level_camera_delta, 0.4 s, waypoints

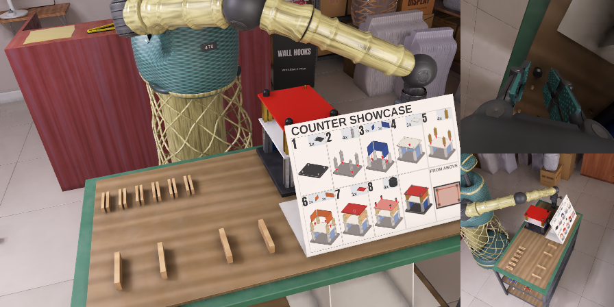R 462 658 963, 0 100 1, -92 0 -39, 36. Camera 1491, -4 56 83, 100 8 0

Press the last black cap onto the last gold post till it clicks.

R501524499
